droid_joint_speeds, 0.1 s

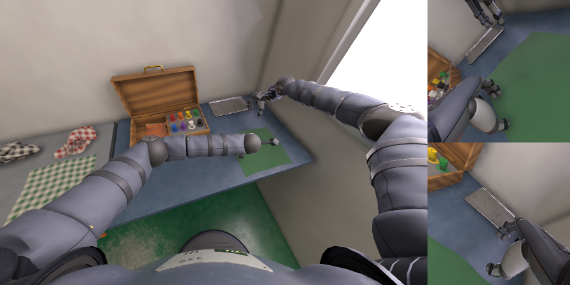R joints 87 34 -101 61 92 -40 4, 722 -217 103, 0 0 -100, 91 41 0, 58, tips 15 11 124, 23 83 126, 6 83 125, -10 40 66, -22 40 59. L joints 65 -4 -92 77 28 -85 92, 527 -128 16, 0 0 -100, -100 -10 0, 48, tips 15 -15 125, 23 -79 125, 6 -79 126, -10 -40 66, -21 -39 60. Torso joints 687. Base. Head 0 52. Camera 125 0 591, 62 0 -78, 0 -100 0

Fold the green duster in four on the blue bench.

[0.00, 0.00, 0.00, 0.01, 0.00, 0.00, 0.01, 0.40, 0.000, 0.000, 0.000, 0.000, 0.000, 0.000, 0.000, 0.000, 0.000, 0.000, 0.000, 0.000, 0.000, 0.000, 0.000, -0.01, 0.19, 0.01, 0.27, -0.03, -0.07, 0.03, 0.49, 0.000, 0.000, 0.000, 0.000, 0.000, 0.000, 0.000, 0.000, 0.000, 0.000, 0.000, 0.000, 0.000, 0.000, 0.000, 0.000, 0.000, 0.000, 0.00, 0.00, 0.00]
